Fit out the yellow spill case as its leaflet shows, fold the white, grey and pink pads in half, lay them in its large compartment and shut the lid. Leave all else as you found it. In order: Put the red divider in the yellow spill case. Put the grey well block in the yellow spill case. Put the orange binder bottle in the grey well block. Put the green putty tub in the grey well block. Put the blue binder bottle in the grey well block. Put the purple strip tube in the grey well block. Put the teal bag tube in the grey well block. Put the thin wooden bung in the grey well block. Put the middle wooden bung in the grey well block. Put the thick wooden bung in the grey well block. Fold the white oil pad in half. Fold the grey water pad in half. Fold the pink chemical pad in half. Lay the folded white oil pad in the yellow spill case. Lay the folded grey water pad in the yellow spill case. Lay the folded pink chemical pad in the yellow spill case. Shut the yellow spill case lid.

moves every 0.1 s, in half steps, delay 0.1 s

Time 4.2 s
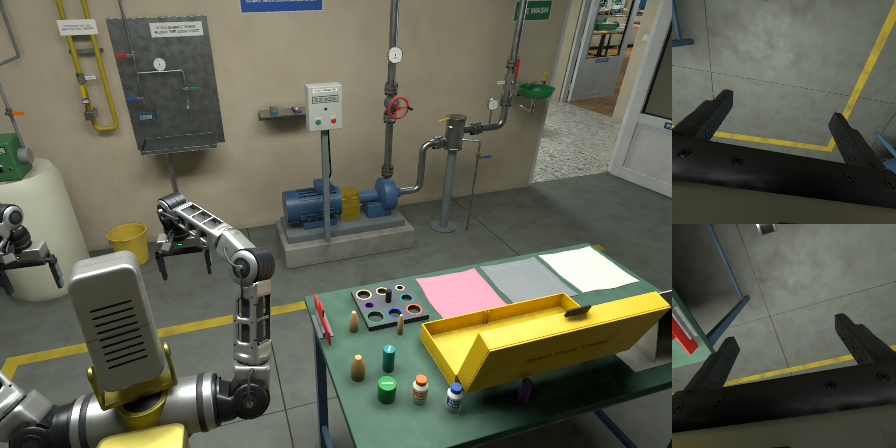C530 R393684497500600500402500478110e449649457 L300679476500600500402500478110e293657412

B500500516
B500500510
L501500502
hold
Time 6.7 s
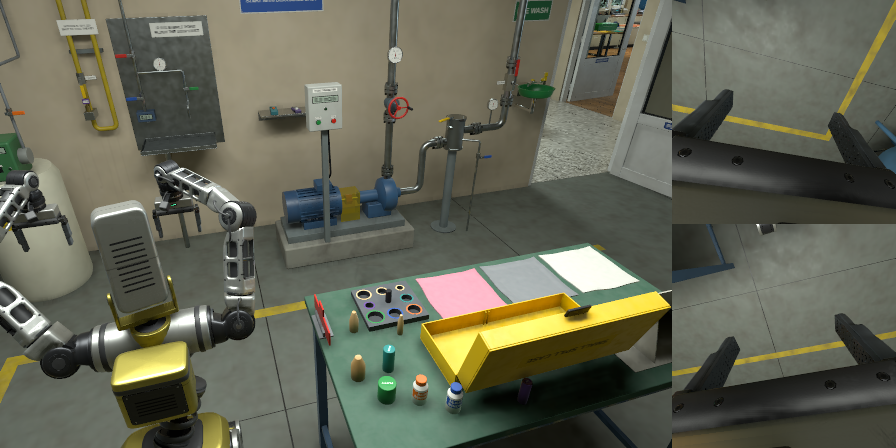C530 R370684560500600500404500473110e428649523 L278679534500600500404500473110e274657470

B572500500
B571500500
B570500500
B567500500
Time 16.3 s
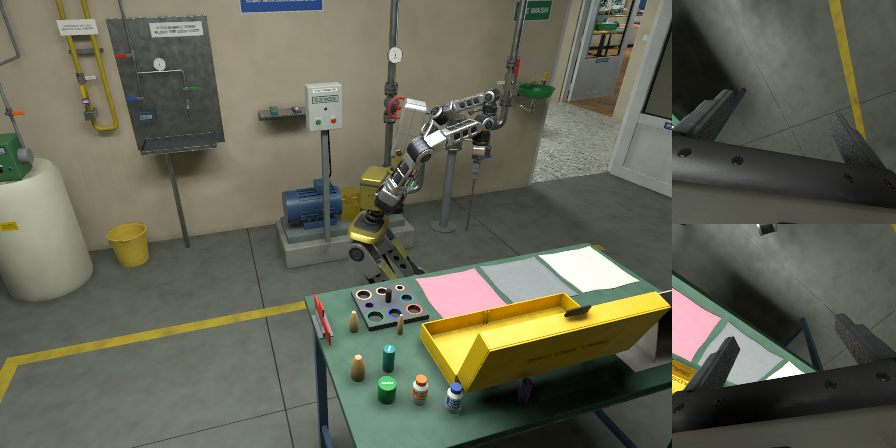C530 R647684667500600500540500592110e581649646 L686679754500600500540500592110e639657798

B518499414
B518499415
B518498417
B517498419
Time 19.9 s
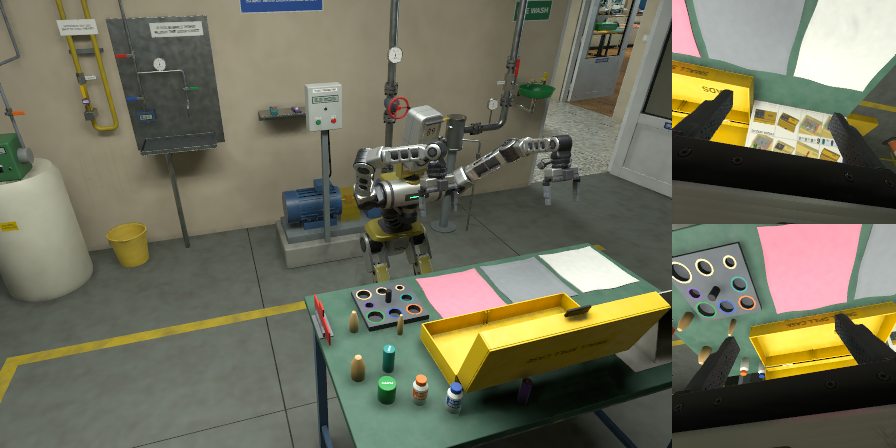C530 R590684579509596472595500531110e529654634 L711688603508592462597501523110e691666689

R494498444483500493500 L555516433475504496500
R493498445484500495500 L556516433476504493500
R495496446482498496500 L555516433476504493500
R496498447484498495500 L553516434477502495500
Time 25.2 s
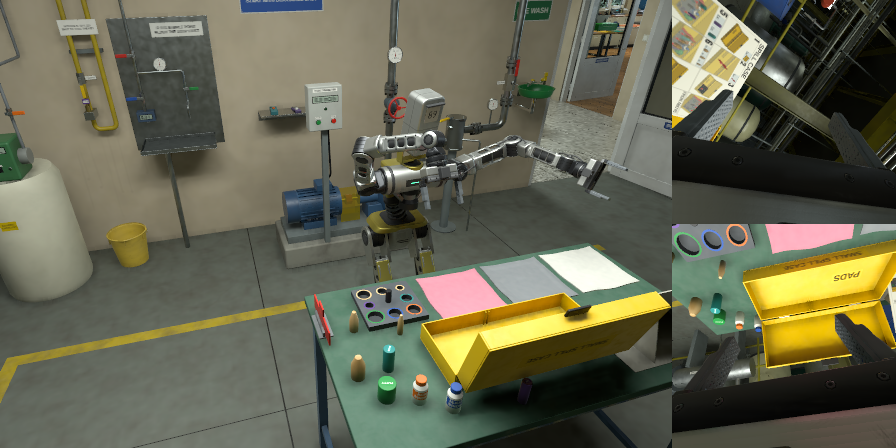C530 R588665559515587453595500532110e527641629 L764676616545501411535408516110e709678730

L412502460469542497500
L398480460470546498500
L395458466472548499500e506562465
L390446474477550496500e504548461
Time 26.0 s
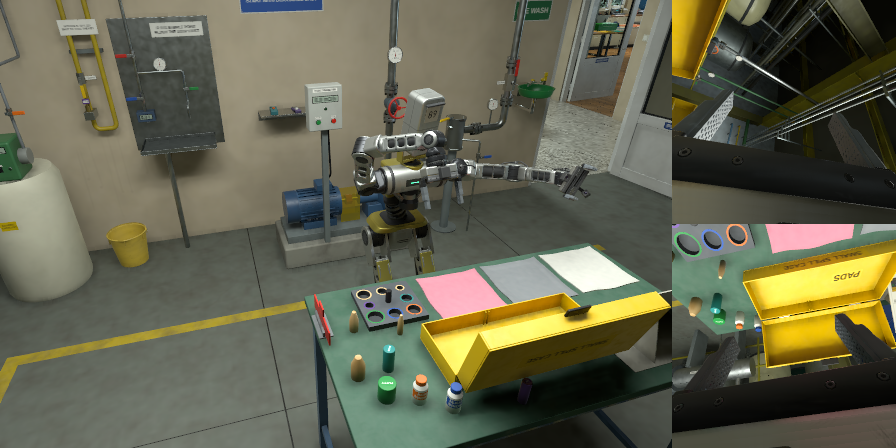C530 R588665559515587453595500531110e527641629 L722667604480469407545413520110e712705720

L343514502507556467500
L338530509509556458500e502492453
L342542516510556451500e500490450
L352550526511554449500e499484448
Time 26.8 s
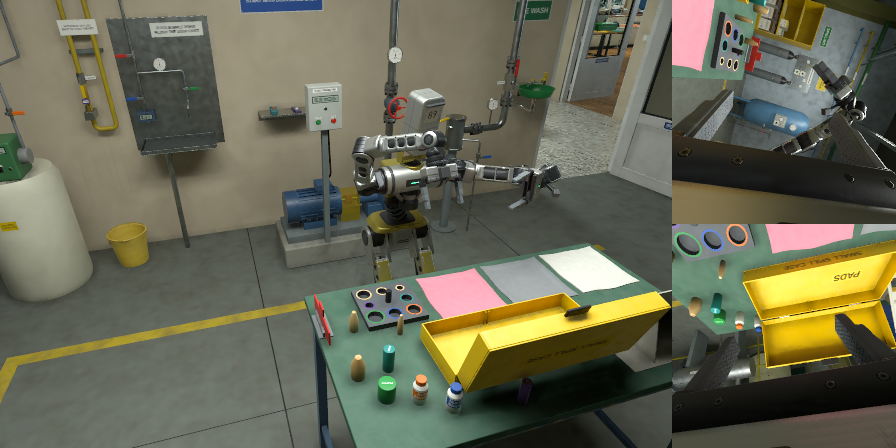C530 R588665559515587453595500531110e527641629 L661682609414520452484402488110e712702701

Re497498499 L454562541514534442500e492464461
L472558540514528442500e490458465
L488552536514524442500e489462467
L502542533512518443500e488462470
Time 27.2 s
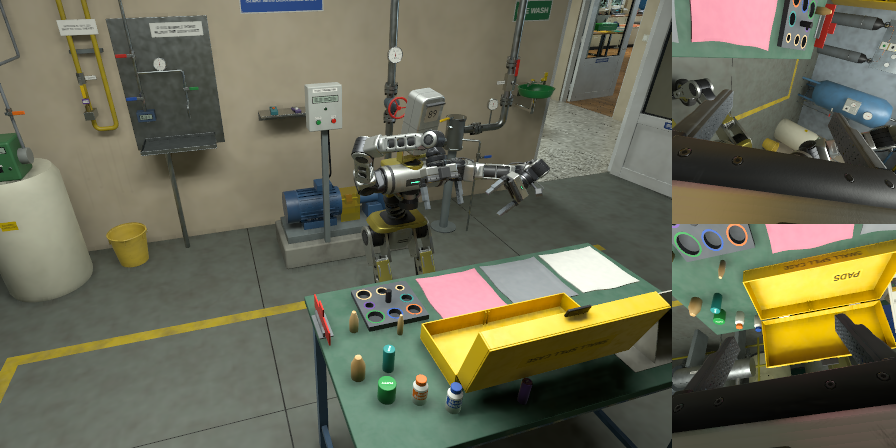C530 R588665559515587453595500531110e527641629 L650695618423560477442420488110e711694693

L514536529510514447500e489458481
L521528525509512450500e489458483
L528520521508510452500e488464482
L530512518507506455500e488464486
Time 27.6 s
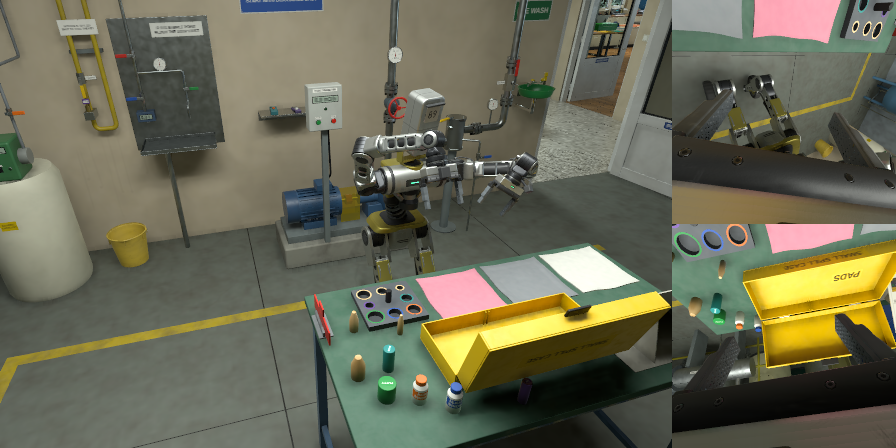C530 R588665559515587453595500531110e527641629 L652703625451586491414450490110e709686688

L529506516507504459500
L528502514505502463500
L527500512505500468500
L525496509503500473500e492474498
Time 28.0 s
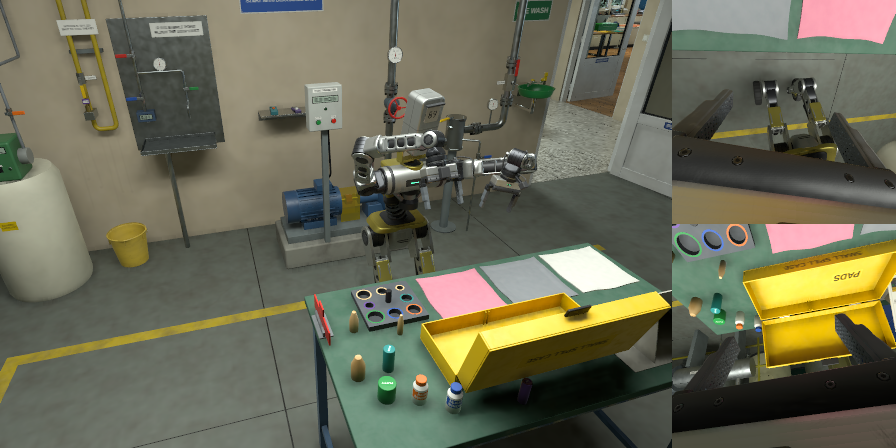C530 R588665559515587453595500531110e527641629 L658705628479598497403479492110e706679685

L520496507504500477500
L517496507501500481500
L514496504501500486500
L508496502
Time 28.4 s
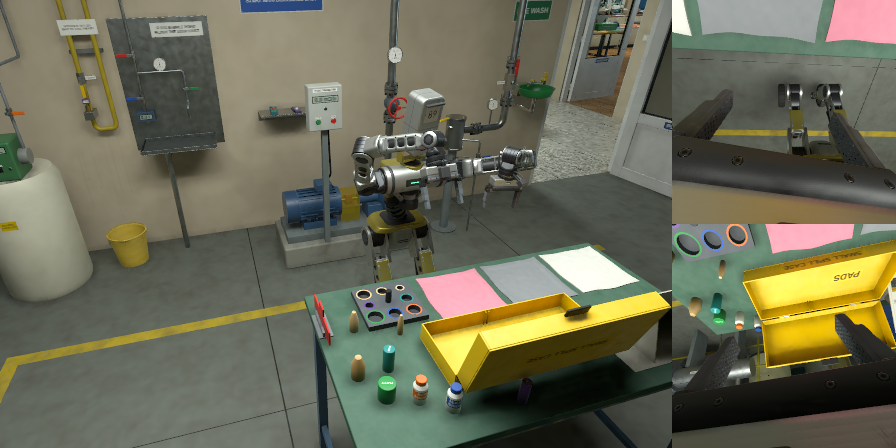C530 R588665559515587453595500531110e527641629 L663704630496600500400496491110e705675684

L503498501501500497500
hold
hold
B501500500
B509500499
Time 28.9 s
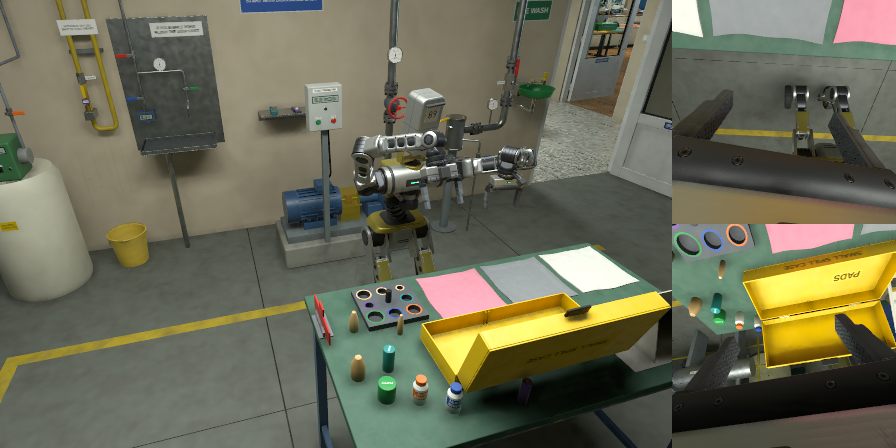C530 R588665559515587453595500531110e527641629 L664704630500600500400500491110e704675684

B522500498
B536500497
B547500496
B556500495
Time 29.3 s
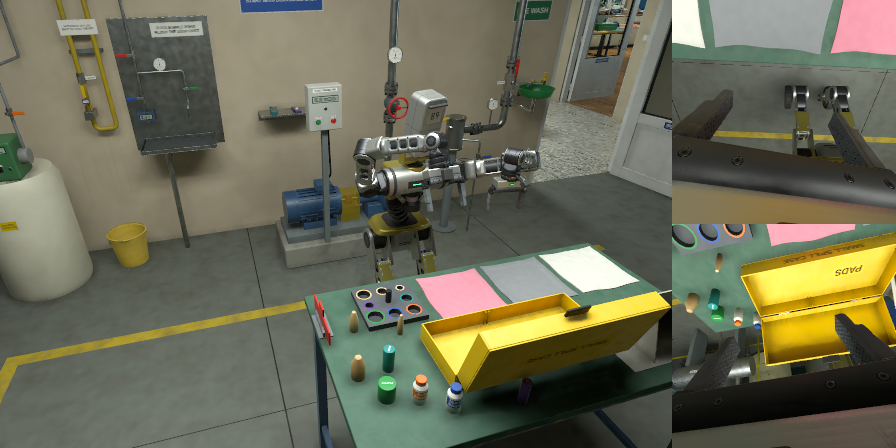C530 R589665552515587452595500531110e529641622 L666703622500600500400500492110e707675676

B561499494
B564499494
B562500494
B558500494
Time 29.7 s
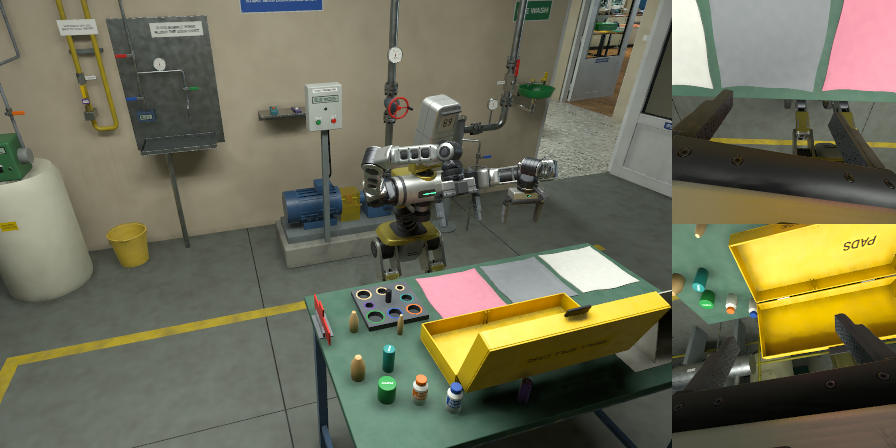C530 R594665527514587452596500529110e535641598 L672704596500600500400500493110e713675649

B550500495
B540500496
B528500497
B514500498
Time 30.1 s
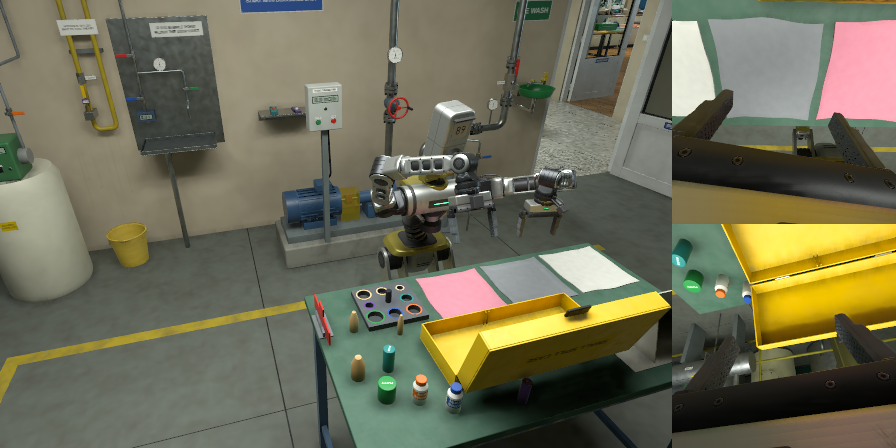C530 R598666505514587452596500528110e540641578 L677704574500600501400500495110e719675626

hold
hold
hold
hold
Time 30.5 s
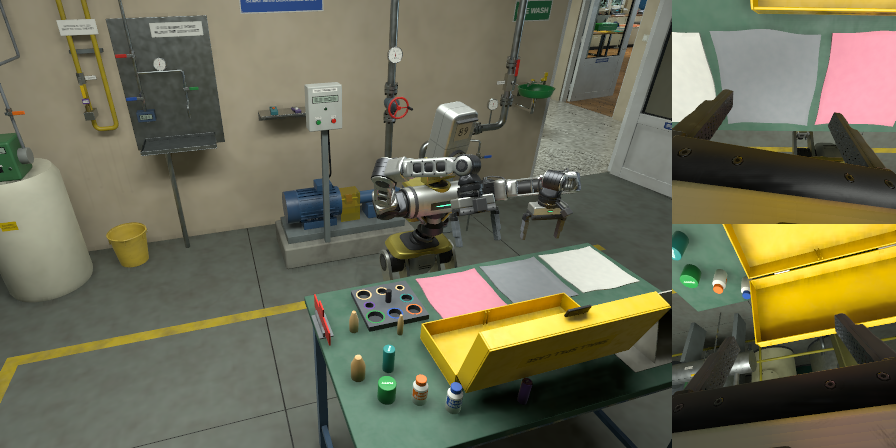C530 R598665502514587452596500528110e541641575 L677703571500600500400500495110e720675622

hold
hold
R498500501500502500500
R494506501503514494500
R490512503504524486500
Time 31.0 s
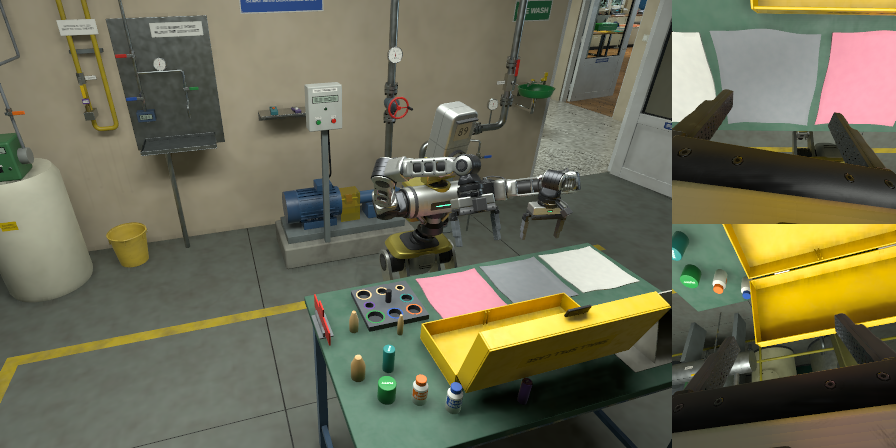C530 R598665502513587452596500527110e541641575 L677704570500600500400500495110e720675622

R489516504505530484500
R487514505505532484500
R486514503505532484500
R486514503505532484500
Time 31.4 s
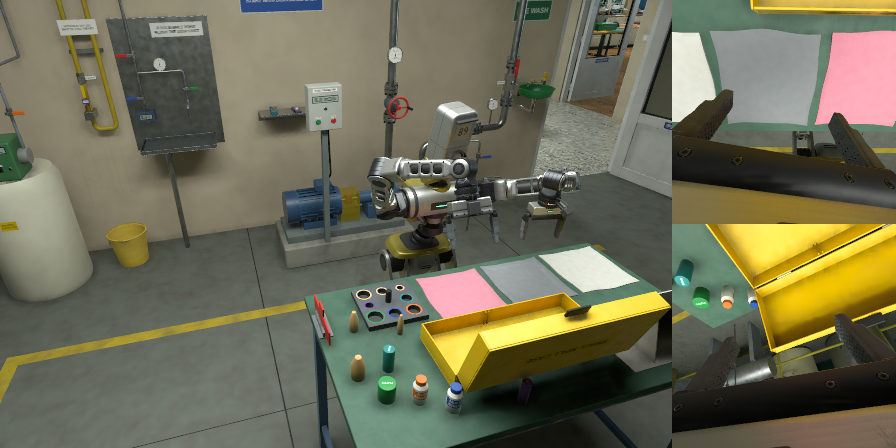C530 R596668503513587452599489507110e538641575 L677704570500600500400500495110e720675622

R489516504505532484500
R489516504505530484500e482508496
R487516505505530484500
R486516503507532483500
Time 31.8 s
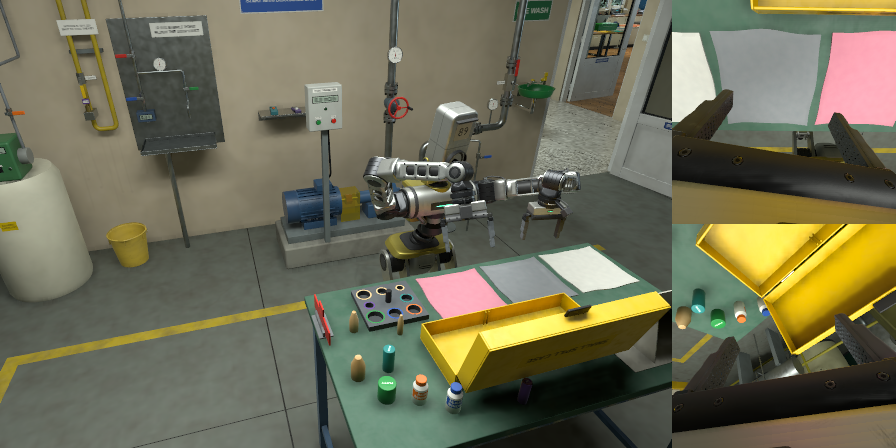C530 R593671504512587453596477483110e534642576 L678704570500600500400500495110e720675622

R488514502507532483500
R489514504506530485500e485506497
R487514505506530485500e481510494
R487516505505532484500e482510496
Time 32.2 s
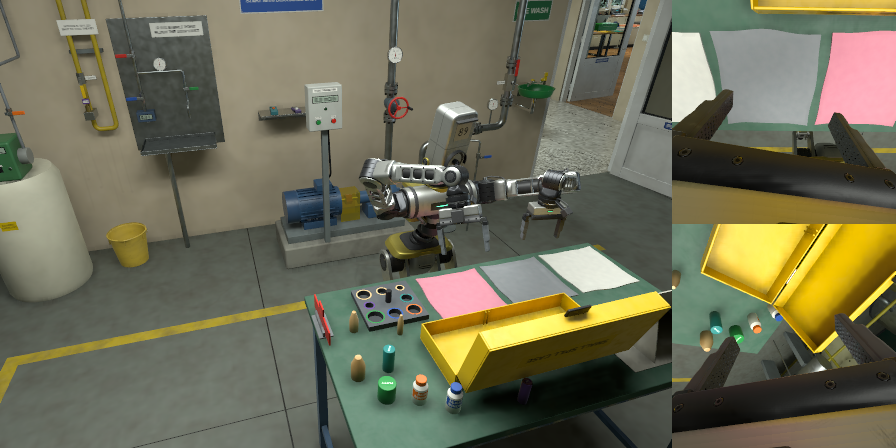C530 R591675504512588454586467460110e531643576 L678704570500600500400500495110e720674622

R488516502505532484500e485506501
R488516502505530484500e487502505
R487514505505530484500e487500505
R487514505507532483500e484508500
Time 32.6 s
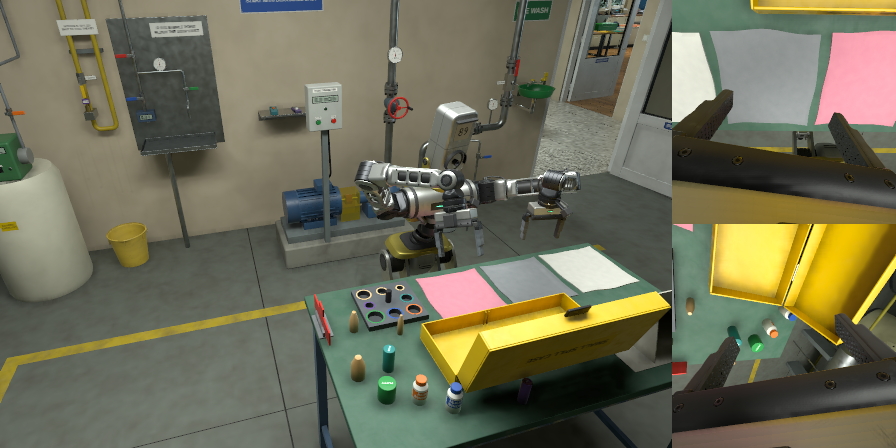C530 R588678505512588454570460441110e527644576 L678704570500600500400500495110e720675622

R487514505505532484500e483514493
R489516504506530485500
R488516502506530485500
R487516505505532484500
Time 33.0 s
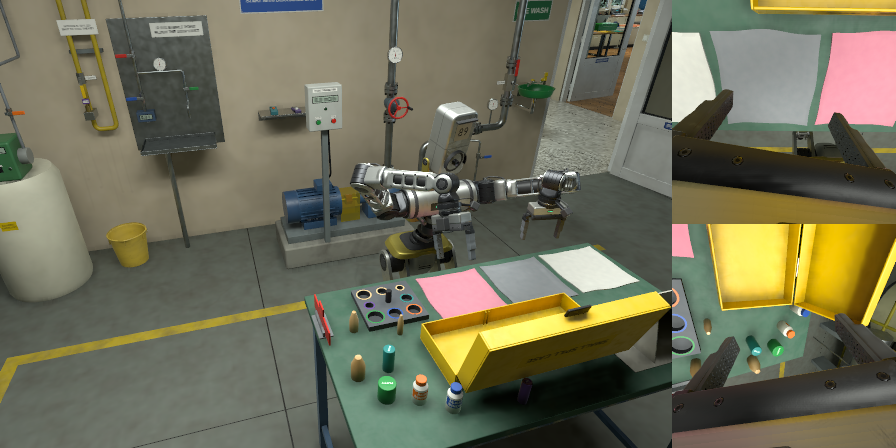C530 R585681506512589455549456425110e524646575 L677704570500600500400500495110e720675622

R487514505505532484500
R487514505505532484500
R488516502506532485500e483514493
R488516502506532485500
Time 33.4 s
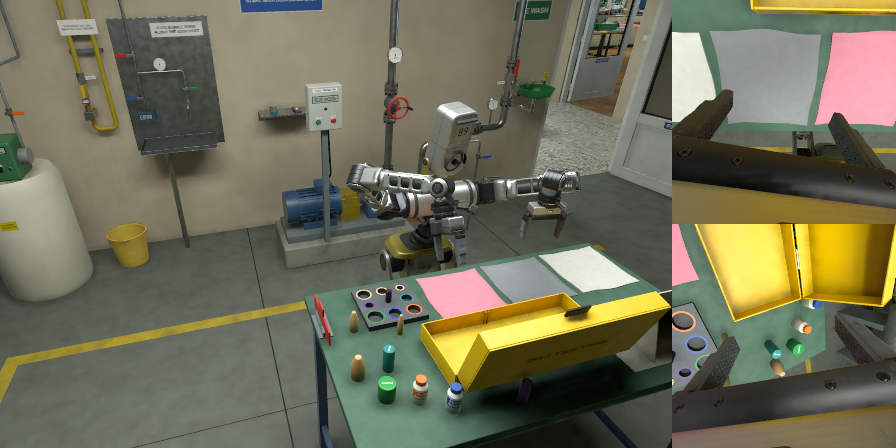C530 R582684507512589456524454414110e521647576 L677704570500600500400500495110e720675622

R486516503506532485500
R487514505503530485500
R487514505503530485500e482512501
R487516505506532485500e484518495
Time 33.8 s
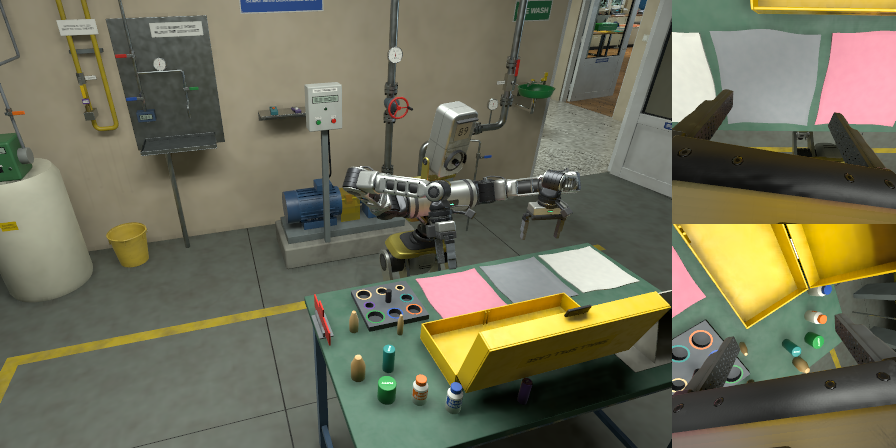C530 R579688508512589456498456410110e517649576 L678704570500600500400500495110e720674622

R489516504506532485500
R489516504504532486500
R487516505505532484500
R487516505505532484500
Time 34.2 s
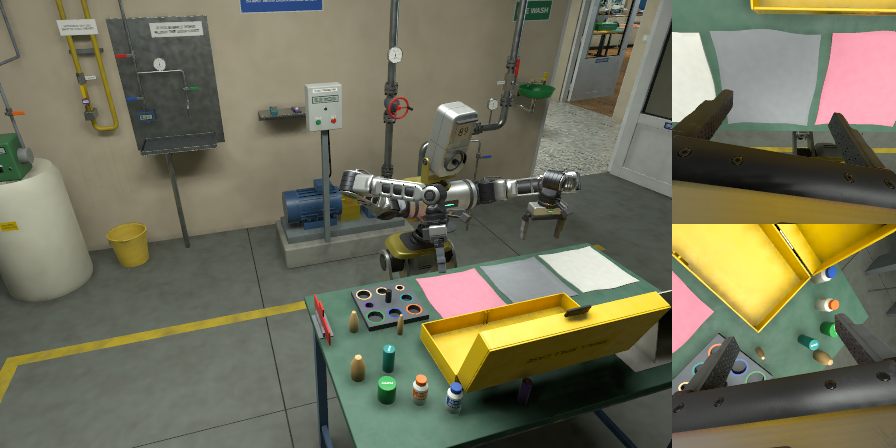C530 R577691508511590457473461412110e514652576 L678704570500600500400500495110e720675622

R487514505506532485500
R489514504504532486500
R489516504504532486500e484518495
R486516503506532485500
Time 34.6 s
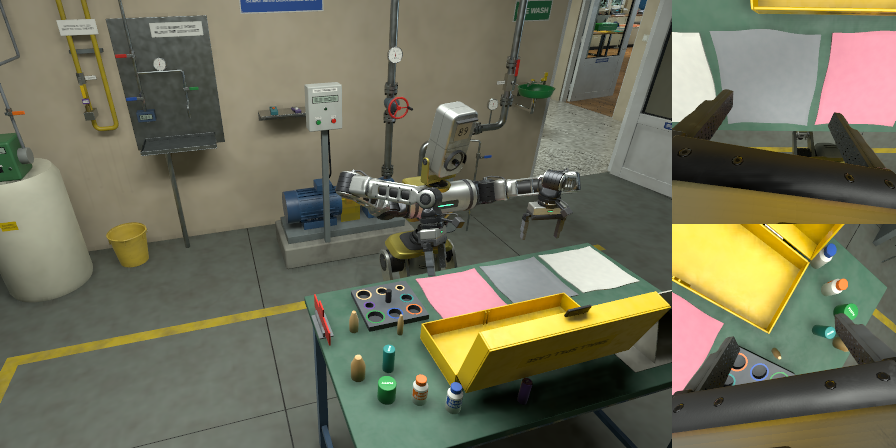C530 R574694509511590458448469420110e511653577 L678704570500600500400500495110e720675622

R486516503505532484500
R487516505503532485500
R487514505504532486500
R489516504506532485500
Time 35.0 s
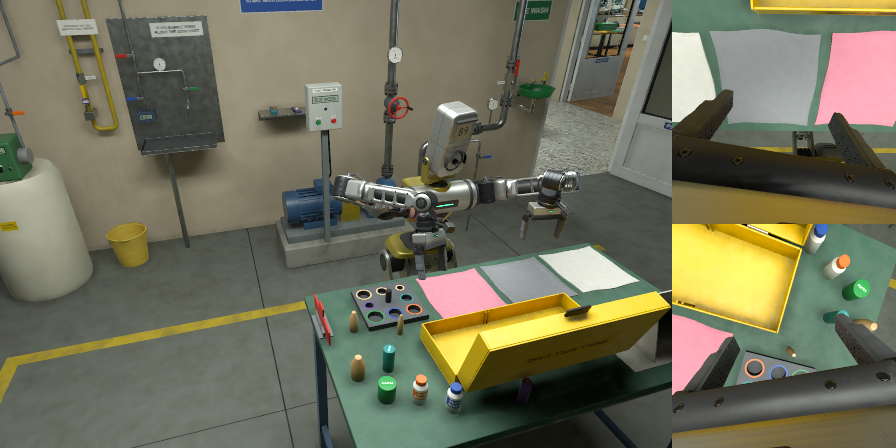C530 R571698510511590458427478435110e508656576 L677704570500600500400500495110e720674622

R489516504506532485500
R487516505505532484500e483522498
R487514505505530484500
R489514504504528486500
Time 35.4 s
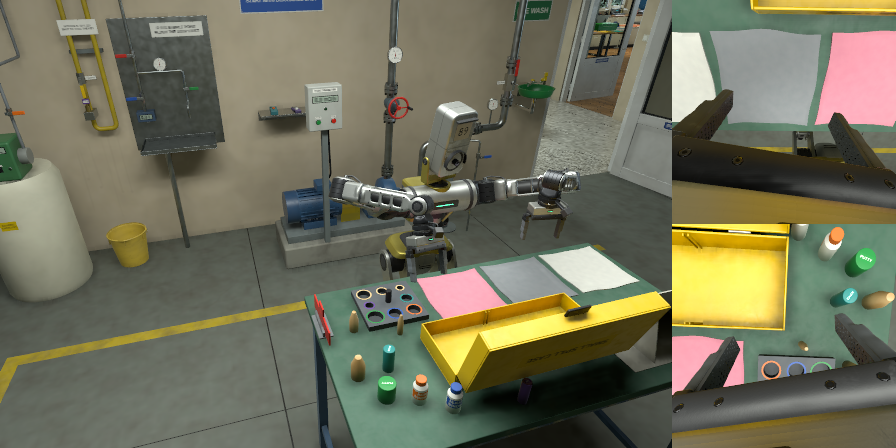C530 R569701511511590459412489453110e505658577 L678704570500600500400500495110e720674622

R492510502502518492500
R498504501501508497500
hold
hold
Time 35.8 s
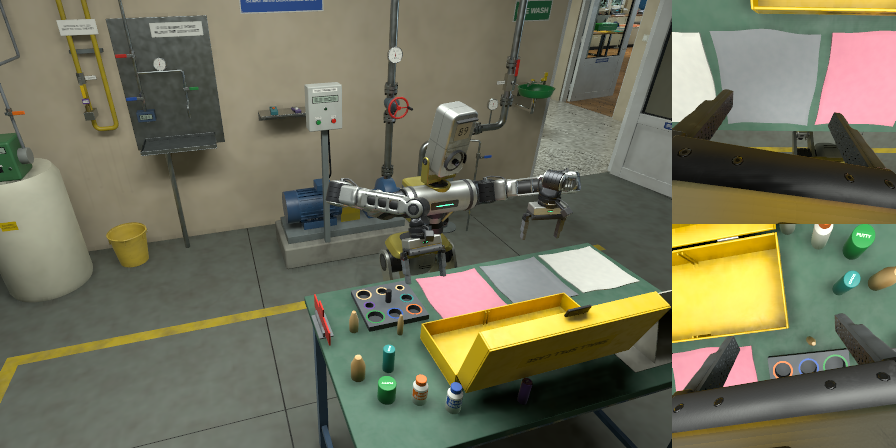C530 R567703512512590459406497466110e503660577 L678704570500600500400500495110e720674622

R482506505
R460512510
R438520516502502499500
R426524520e444556531
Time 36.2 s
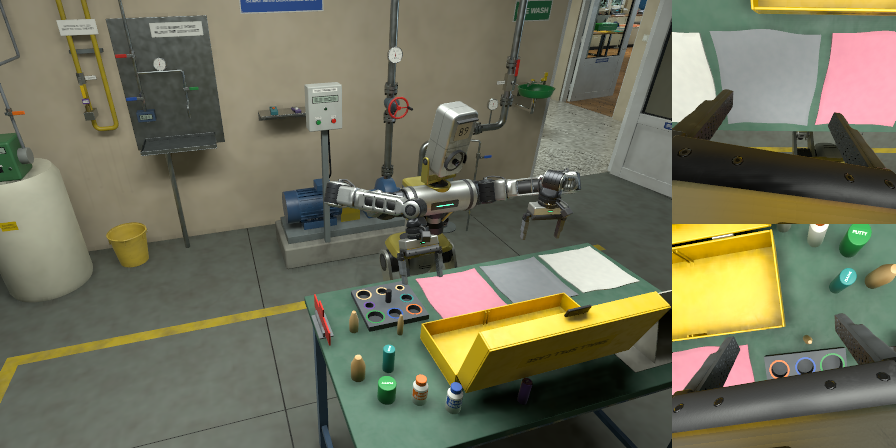C530 R563704513511591459406496466110e500662579 L678704570500600500400500495110e720674622

R423526522500502500500
R420526521500502500500
R420524521500502500500
R420526521502504499500
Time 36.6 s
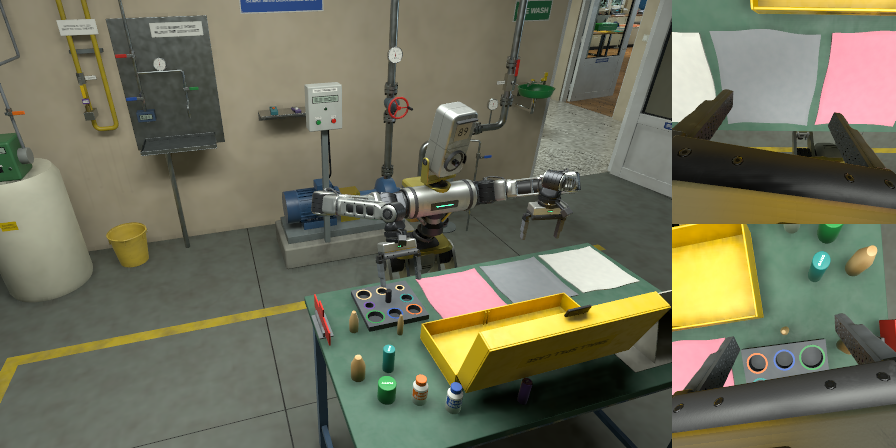C530 R547709517511591459405497468110e488675586 L677704570500600500400500495110e720675622

R420526521
R420526521500502500500
R421526523500502500500
R420526521502504499500
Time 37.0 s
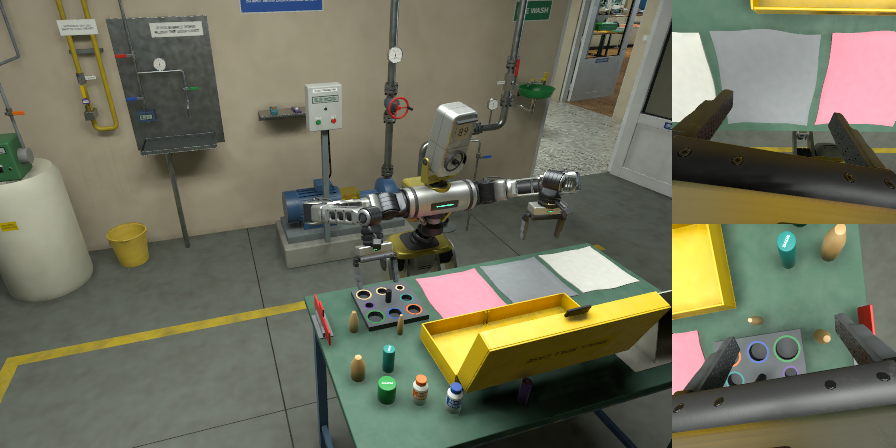C530 R530715521511591459405498469110e480689596 L678704570500600500400500495110e720675622

R420526521
R420526521502502499500
R420526521500504500500
R422526520500504500500
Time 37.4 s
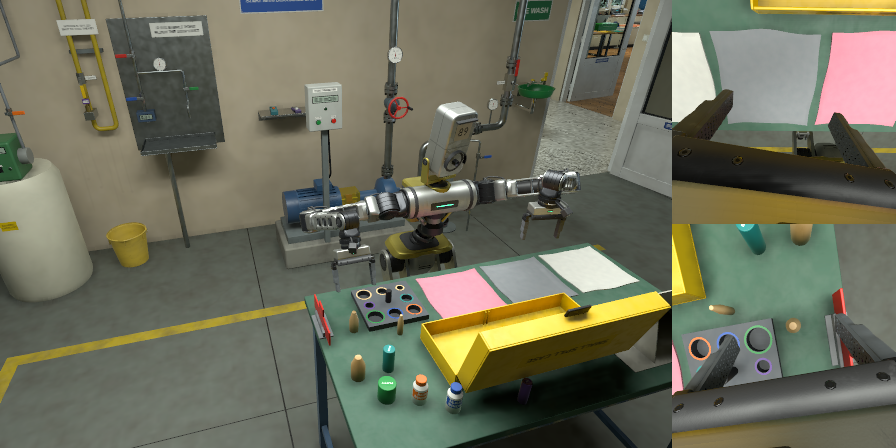C530 R512720526512591459404499471110e476702605 L677704570500600500400500495110e720675622

R439520518
R458514511
R480506504
R494502501
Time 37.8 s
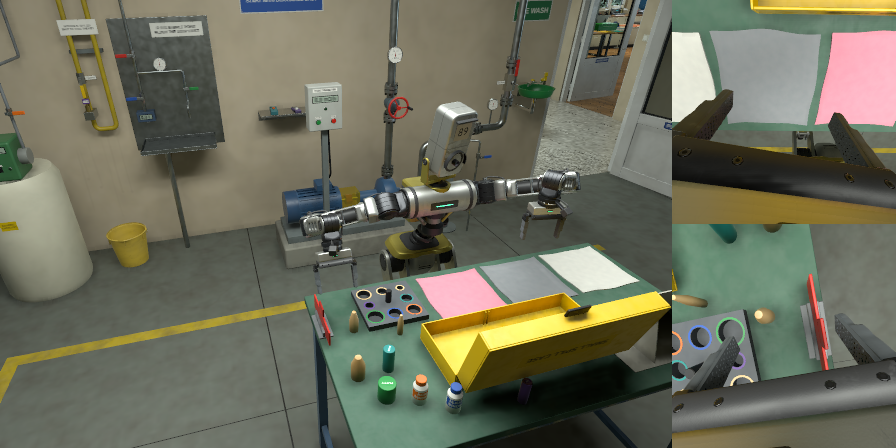C530 R499725529511591459404500473110e476710612 L677704570500600500400500495110e720675622

hold
hold
R492508498500502500487
R482518496500502500464
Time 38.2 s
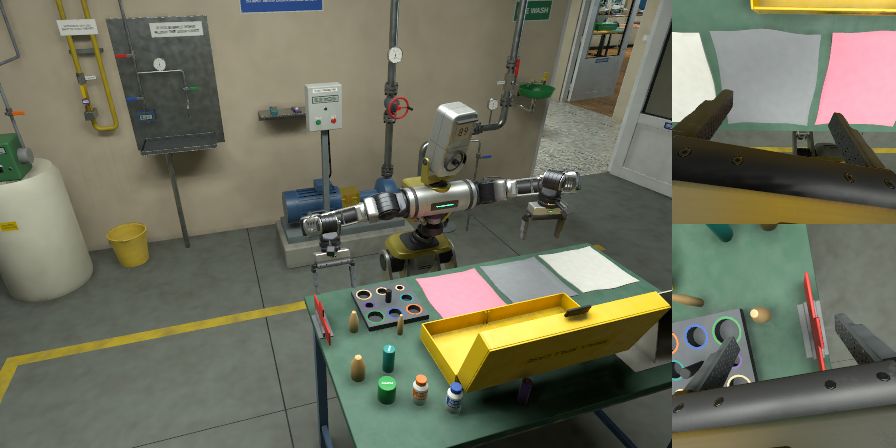C530 R498725529511591459404499473110e476711612 L678704570500600500400500495110e720675622

R473528497
R466532496502502499473
R463534495
R465534494499502498490e503516510
